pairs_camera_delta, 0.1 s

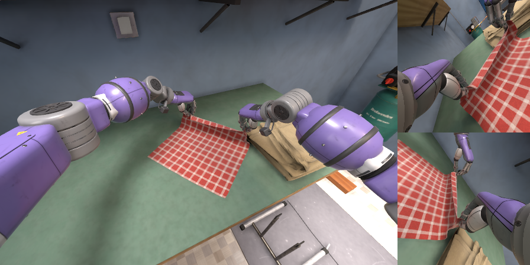R 184 -15 605, 14 55 82, -60 -61 51, 0, tips 15 42 123, 21 55 126, 4 56 125, -13 50 122. L -43 -85 706, 15 54 83, -82 54 -21, 0, tips 16 -44 123, 21 -58 126, 4 -59 126, -13 -52 121. Base. Head 8 42. Camera 494, 0 -74 -67

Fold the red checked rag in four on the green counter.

R: position x=+0 y=+1 z=+2 rotation rx=+0.5 ry=+0.0 rz=+0.0 thumb thumb_x=+2 thumb_y=+12 thumb_z=-6 index index_x=-1 index_y=-10 index_z=-4 middle middle_x=+0 middle_y=-4 middle_z=-2 ring ring_x=+0 ring_y=+0 ring_z=-1 | L: position x=+0 y=+1 z=+1 rotation rx=+0.3 ry=-0.1 rz=+0.1 thumb thumb_x=+1 thumb_y=-10 thumb_z=-4 index index_x=-1 index_y=+10 index_z=-3 middle middle_x=+0 middle_y=+6 middle_z=-2 ring ring_x=+0 ring_y=+0 ring_z=+0 | base forward=+0 left=+0 turn_left=+0.0
